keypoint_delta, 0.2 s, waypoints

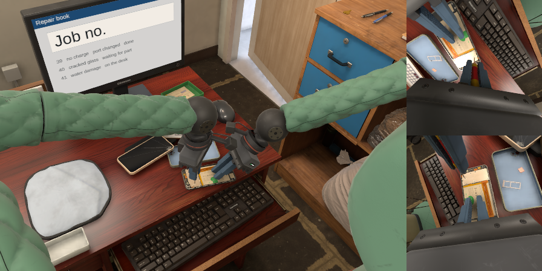R 72 803 648, -65 74 -18, -27 0 96, 13. L 8 766 616, -2 100 0, -38 0 -93, 13. Base. Camera 824, 3 71 70, 100 -4 0

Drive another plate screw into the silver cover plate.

R500506500502501495499501503 L500500501506501510492501488 B500500500
